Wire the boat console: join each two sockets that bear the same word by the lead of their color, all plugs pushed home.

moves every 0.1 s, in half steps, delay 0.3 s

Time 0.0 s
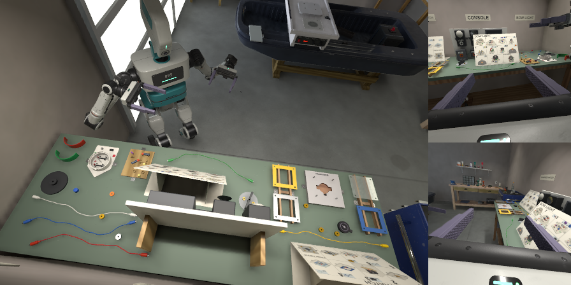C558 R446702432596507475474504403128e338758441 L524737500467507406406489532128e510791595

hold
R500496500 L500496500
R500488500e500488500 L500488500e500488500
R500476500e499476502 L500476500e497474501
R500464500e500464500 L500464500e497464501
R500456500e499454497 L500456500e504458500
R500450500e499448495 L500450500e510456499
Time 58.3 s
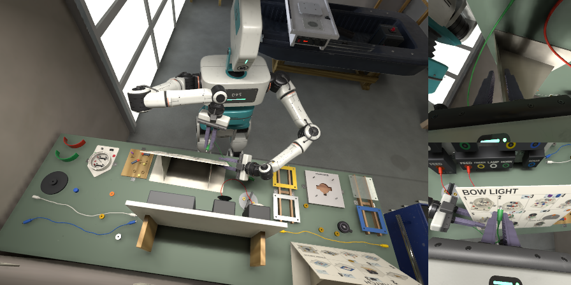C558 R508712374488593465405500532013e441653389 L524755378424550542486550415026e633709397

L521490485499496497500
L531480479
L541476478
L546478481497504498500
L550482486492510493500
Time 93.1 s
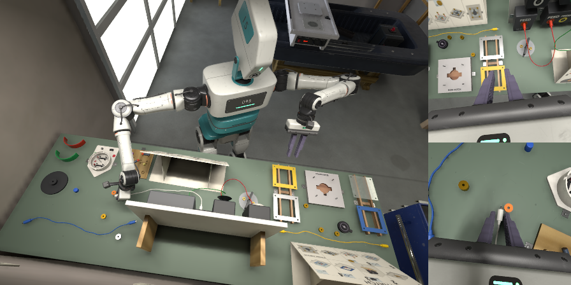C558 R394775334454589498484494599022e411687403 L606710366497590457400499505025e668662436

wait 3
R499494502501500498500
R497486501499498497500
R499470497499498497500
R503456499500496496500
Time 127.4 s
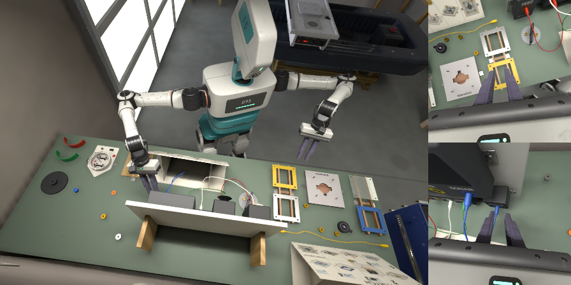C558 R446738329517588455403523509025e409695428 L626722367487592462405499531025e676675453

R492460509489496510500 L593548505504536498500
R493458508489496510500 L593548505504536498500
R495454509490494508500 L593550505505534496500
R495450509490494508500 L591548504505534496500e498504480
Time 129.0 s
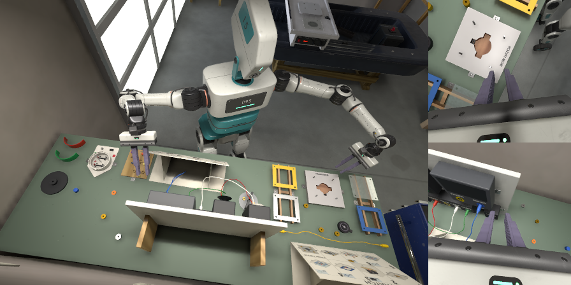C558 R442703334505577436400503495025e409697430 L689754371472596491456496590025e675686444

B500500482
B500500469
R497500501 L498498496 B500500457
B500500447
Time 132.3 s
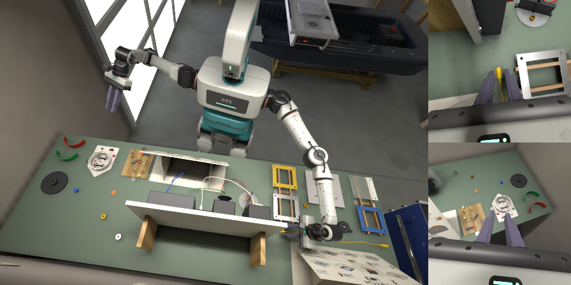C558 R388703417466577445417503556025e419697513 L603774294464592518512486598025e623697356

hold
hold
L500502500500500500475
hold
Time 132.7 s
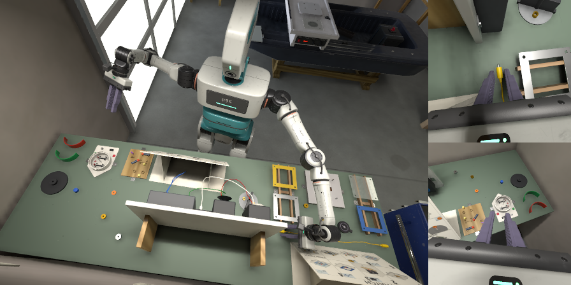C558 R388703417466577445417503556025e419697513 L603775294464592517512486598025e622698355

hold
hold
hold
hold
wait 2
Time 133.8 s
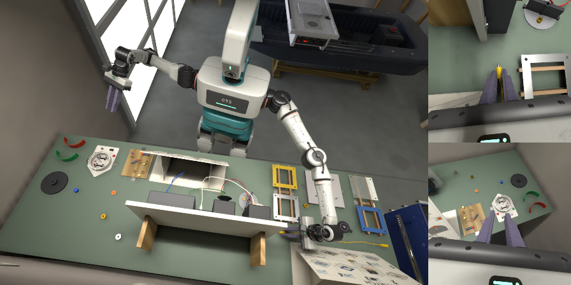C558 R388703417466577445417503556025e419697513 L603771290456589511494485599013e626697357

L498384464500442528500
L501384468497442531500
L503384472495444532500
L506384478491446530500
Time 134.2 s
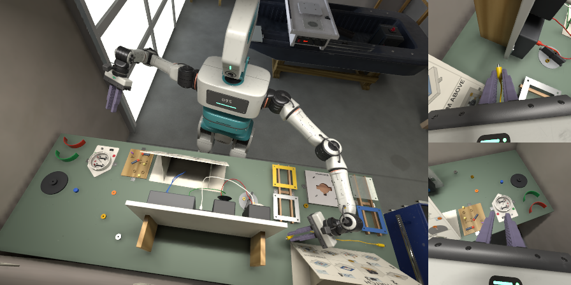C558 R388703417466577445417503556025e419697513 L604746282440579486453480586013e642690367

L505384480490450529500
L504386486486454527500
L503388490484458523500
L501386494482462522500
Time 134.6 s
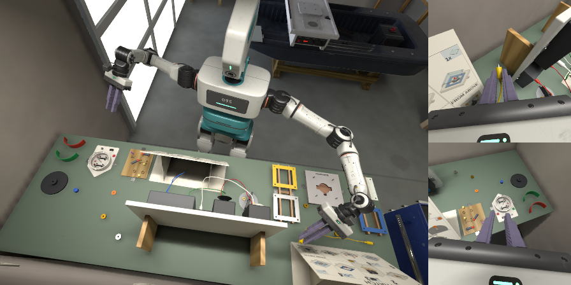C558 R388703417466577445417503556025e419697513 L605720277436562455427471563013e656686382

L497388498481468519500
L492388502483474513500
L487388506483480508500
L483390508482488506500
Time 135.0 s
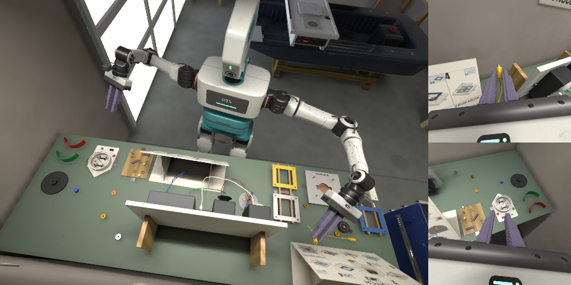C558 R388703417466577445417503556025e419697513 L605695275445545429417466544013e662684393

L481390507482494503500
L484396507483500501500
L496408507485504498500e491484488
L527434502484508495500
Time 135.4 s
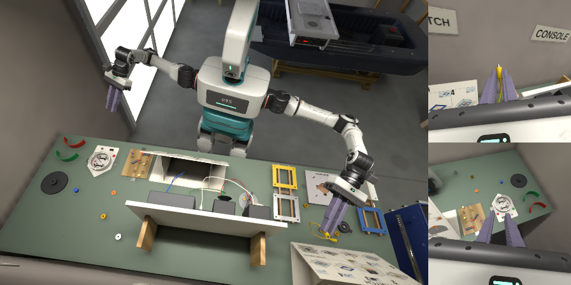C558 R388703417466577445417503556025e419697513 L602670277451532419414468539013e662683393

L560460501484512495500
L585482498485516493500
L595492497486516492500
L588494497487518490500
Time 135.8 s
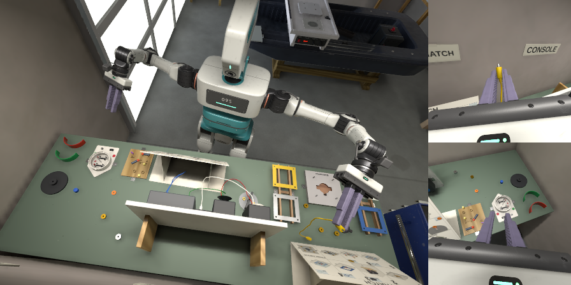C558 R388703417466577445417503556025e419697513 L607655278447524418415476547013e662681392

L575492499489520491500
L551482501489520491500
L529478502492516490500
L512486503495510492500
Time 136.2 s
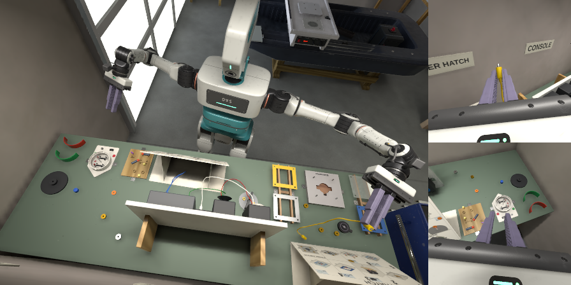C558 R388703417466577445417503556025e419697513 L626653278437520425422486561013e662681391

hold
hold
hold
hold
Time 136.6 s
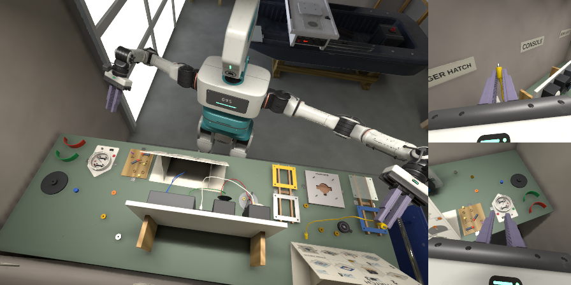C558 R388703417466577445417503556025e419697513 L630650278432520430427493568013e658678386

hold
L501476503497506498500
L500452504496514495500
L490436508498516492500
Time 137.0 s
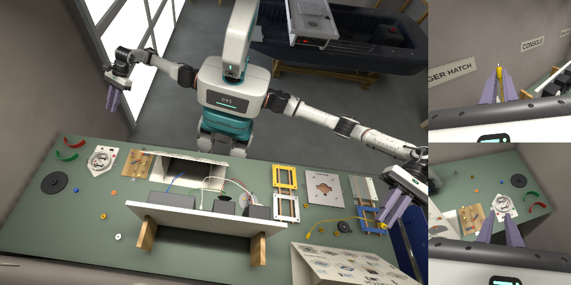C558 R388703417466577445417503556025e419697513 L630650278432520429427493568013e658678386

L483426516498514492500
L475426529500510493500
L471436541501508494500
L468460546501508494500
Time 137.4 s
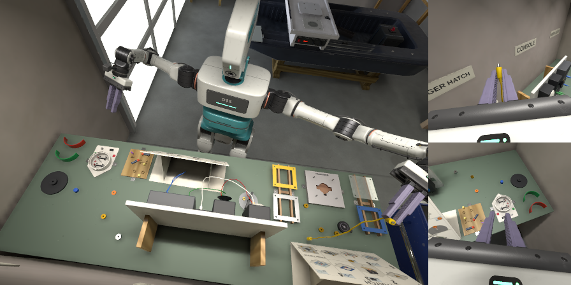C558 R388703417466577445417503556025e419697513 L629637280426522437435497576013e648666376

L464484551503508495500
L463498553504508493500
L459500557506506494500
L450500568506506494500
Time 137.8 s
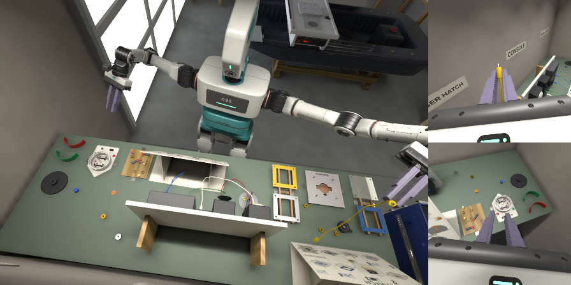C558 R388703417466577445417503556025e419697513 L622628290423527441439499579013e648662377

L444502581506504494500
L439502589507504492500
L434502598507504492500
L432502601509502494500
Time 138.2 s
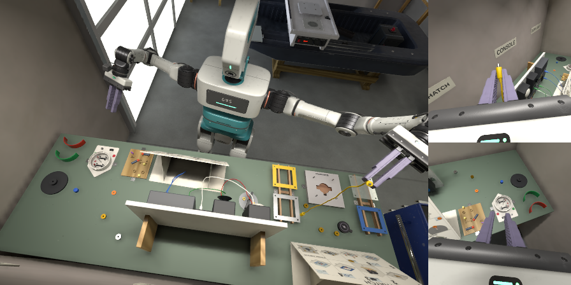C558 R388703417466577445417503556025e419696513 L611628305423533445441499581013e655668383

L432502601509502494500
L432500601506502494500e508494517
L432500601504502493500
L433500599505502491500
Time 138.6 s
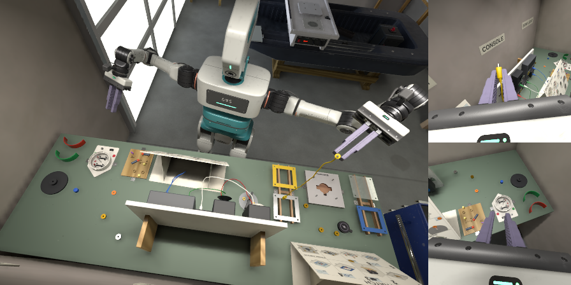C558 R388703417466577445417503556025e419696513 L596628326425540447442498581013e658671388

L436500594507500492500
L443500582506500494500
L452502571504500493500
L459502559505500491500
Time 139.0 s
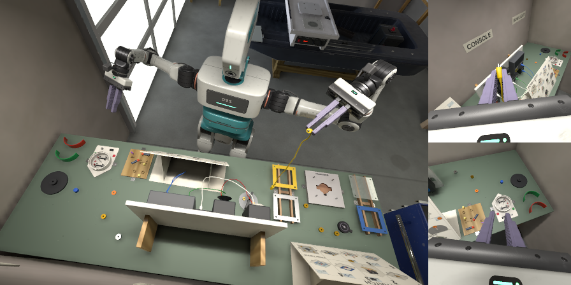C558 R388703417466577445417503556025e419697513 L581629348428546449441498581013e658667388

L463506550504500493500
L464520548504498493500
L467536548504498493500
L471556536504498493500
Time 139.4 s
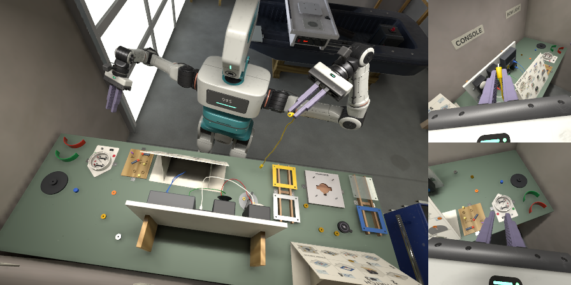C558 R388703417466577445417503556025e419697513 L571630361431552450440499580013e654660386

L474572519504498493500e512516507
L475574499504498493500e514520508
L472570481504498493500
L462560463506498494500
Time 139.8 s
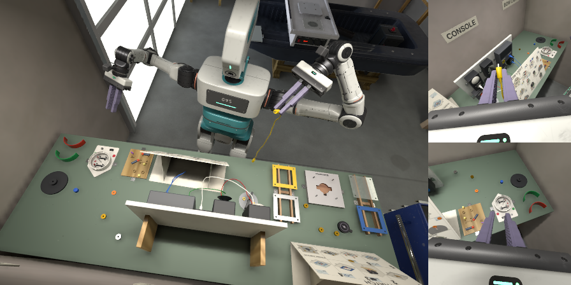C558 R388703417466577445417503556025e419697513 L564641369435557449438500579013e654660386

L450550451506498494500
L444546445504498493500
L443546444503496495500
L441550443502496497500
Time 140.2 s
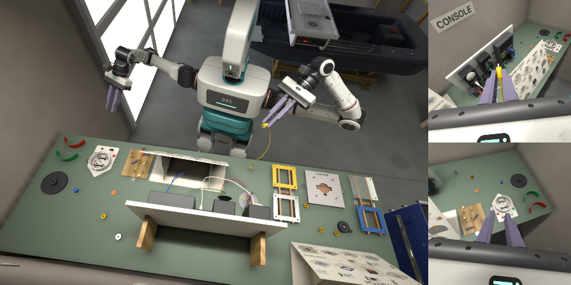C558 R388703417466577445417503556025e419697513 L556655362439562451437500578013e653662383

L439556439502496497500
L438560437503496495500e460496462
L436562436503496495500e456496461
L435562437502496497500
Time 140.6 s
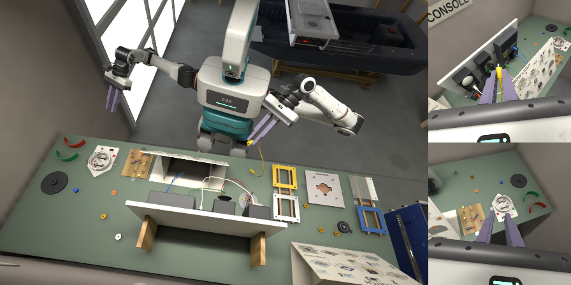C558 R388703417466577445417503556025e419697513 L543667349443566451435500576013e645661375

L437564438502496497500
L439564447505490496500
L442566458506484494500
L443568470510476492500
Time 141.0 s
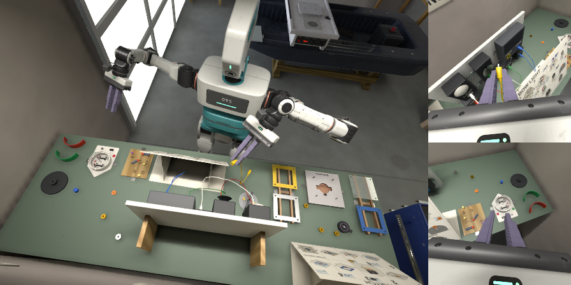C558 R388703417466577445417503556025e419696513 L529681335447570452433500574013e634661365

L444572480514468492500
L444574485516466493500e402488473
L443574489514468497500
L441572493514468499500
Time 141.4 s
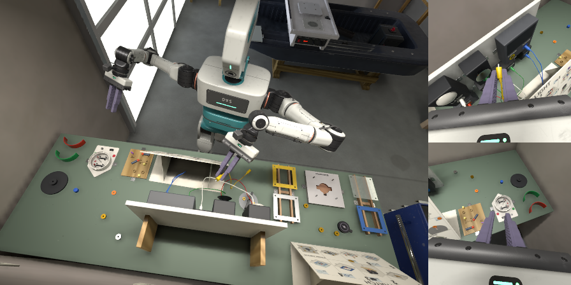C558 R388703417466577446417503556025e419696513 L516697328460577450421499561013e616660356

L440572494517470499500
L439572496521470501500
L437570497523470505500
L439562493523472505500
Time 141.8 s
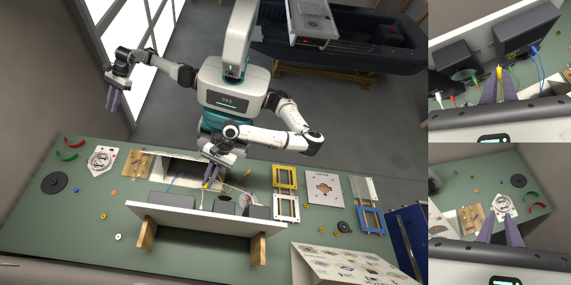C558 R388703417466577446417503556025e419696513 L503713326474584452408495540013e595662352

L444554492522476506500
L459540491516484505500
L476524490509490505500
L490510494
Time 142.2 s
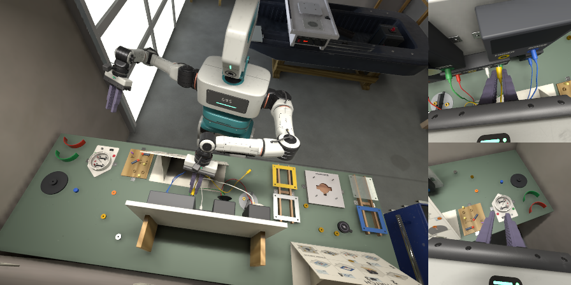C558 R388703417466577446417503556025e419696513 L490728324481591463402487517013e577669352

hold
L499498502500500500500
hold
hold
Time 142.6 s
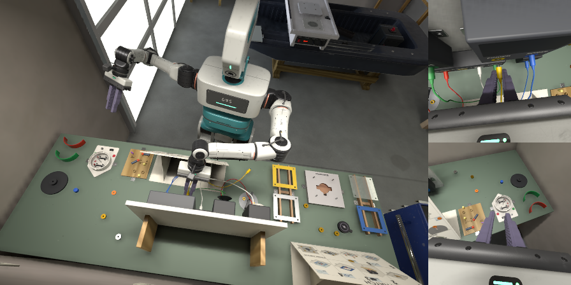C558 R388703417466577445417503556025e419696513 L486731323481592465402484512013e574672352

L500500493498500499500
L498500485
L497500486497500501500
L497500489
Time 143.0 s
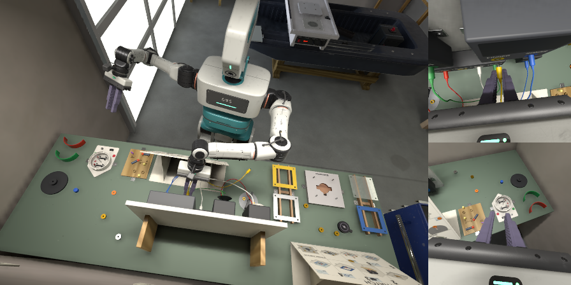C558 R388703417466577445417503556025e419697513 L486731322481592465402485512013e574672352

L501500487
L502500485
L502500478
L503500472
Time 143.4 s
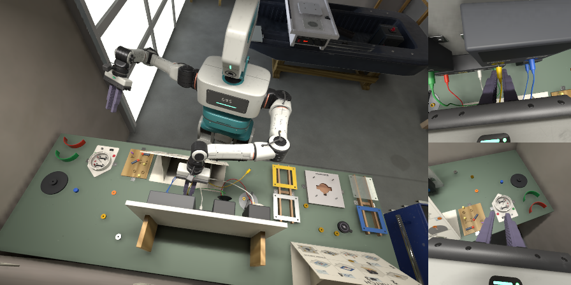C558 R388703417466577445417503556025e419697513 L486731320481591464402484512013e573672352

L502498473
L501498475
hold
hold
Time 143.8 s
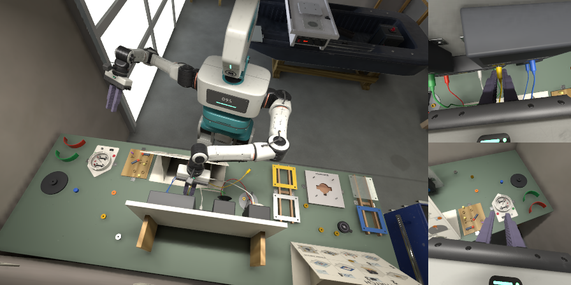C558 R388703417466576445417503556025e419697513 L486731319481592467402485513013e573673352

L502498471
L503498464492496502500
L503498460
L505498454489496503500
L505498449487496502500
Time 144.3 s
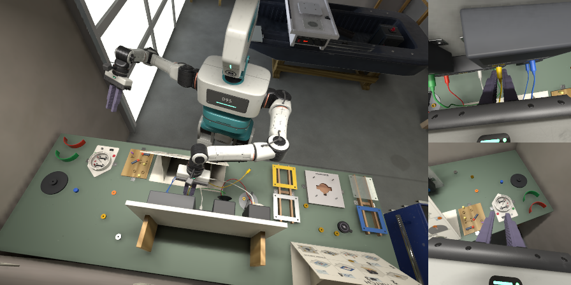C558 R388703417466576445417503556025e419697513 L486731319481593467402485513013e572673352

L507498453
L506498452487494502500
hold
hold
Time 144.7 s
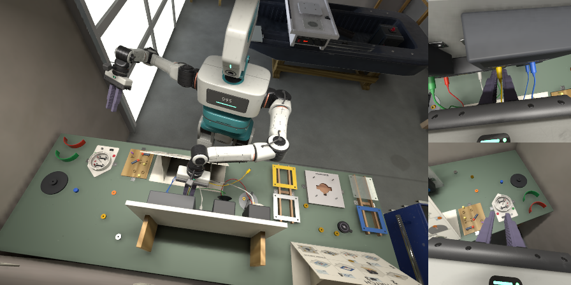C558 R388703418466576445417503556025e419697513 L486731318481592467402484513013e572673352

L508498444
L509498435
hold
L508498437
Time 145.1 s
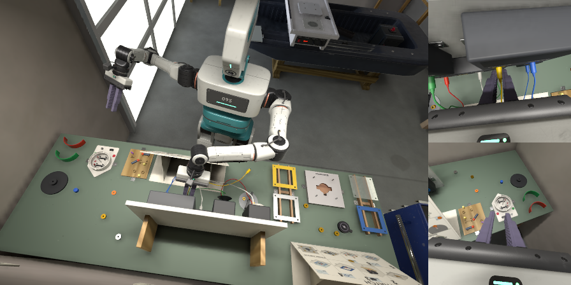C558 R388703418466576445417503556025e419697513 L486731318481592466402484513013e572673352

L507498450487494502500
L505498465
L503498483490496501500
L502498497493496500512
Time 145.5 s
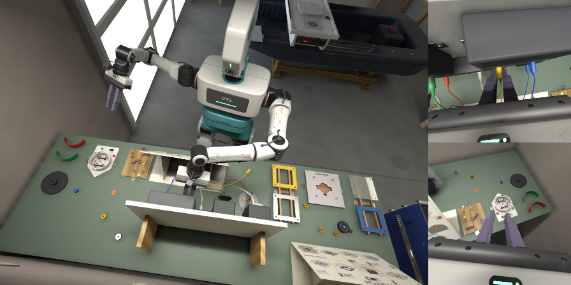C558 R388703418466576445417503556025e419697513 L486731318481593467402484513013e572673352

L501498498496498500500
hold
hold
hold
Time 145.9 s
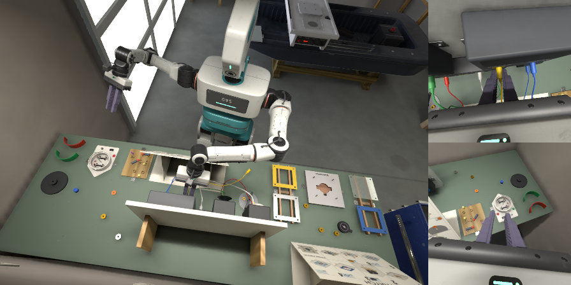C558 R388703416466577445417503556025e419697513 L485731318481592465402484512014e573673352

hold
hold
R521504492500492500500 L503490502
R544508482503482499500 L504478505
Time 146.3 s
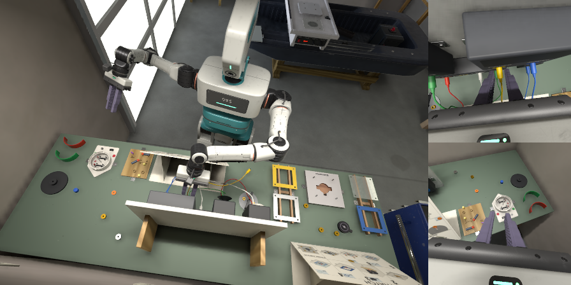C558 R388703417466577445417503556025e419696513 L486731318481591464402485512025e573672352

R571514471504470498500 L508462510
R597518460505458496500e487498483 L514448511
R608518458508452495500e477496472 L526436516501500498500
R609518456510448495500 L541436518504500498500
